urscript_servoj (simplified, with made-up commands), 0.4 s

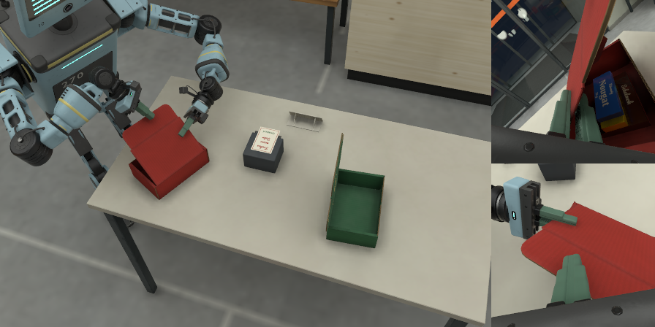R joints 109 20 -71 115 -117 86 51, 482 34 225, 43 37 -82, 65 -76 0, 0. L joints 82 50 -69 98 -42 32 -128, 553 95 133, 25 -94 -22, -63 2 -78, 8. Torso joints 405. Base. Camera 1629 -488 1445, -48 39 -78, 69 72 -7
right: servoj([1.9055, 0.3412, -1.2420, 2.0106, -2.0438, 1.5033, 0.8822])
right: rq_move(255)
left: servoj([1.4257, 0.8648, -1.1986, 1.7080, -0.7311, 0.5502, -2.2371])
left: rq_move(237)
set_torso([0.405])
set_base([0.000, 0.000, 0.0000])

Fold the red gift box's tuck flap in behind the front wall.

right: servoj([1.8499, 0.3597, -1.2822, 2.0798, -2.1103, 1.4876, 0.9211])
left: servoj([1.4093, 0.8668, -1.1873, 1.7132, -0.7320, 0.5372, -2.2577])
left: rq_move(245)
